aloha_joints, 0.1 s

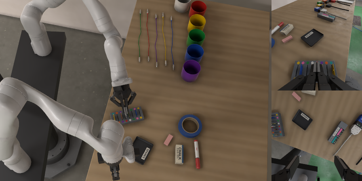R joints 6 20 24 83 -10 78 29, 511 -397 229, 2 3 -100, 19 -98 -3, 85. L joints 6 43 -36 96 -23 16 68, 542 -101 92, 19 -66 -73, -96 -28 -1, 0. Camera 556 -736 1450, 2 47 -88, 100 2 4
[0.111, 0.757, -0.623, 1.677, -0.405, 0.274, 1.185, 0.00, 0.109, 0.354, 0.413, 1.440, -0.182, 1.365, 0.506, 1.00]

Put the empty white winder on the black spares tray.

[0.181, 0.717, -0.572, 1.635, -0.370, 0.296, 1.165, 0.00, 0.109, 0.354, 0.413, 1.440, -0.182, 1.365, 0.506, 1.00]
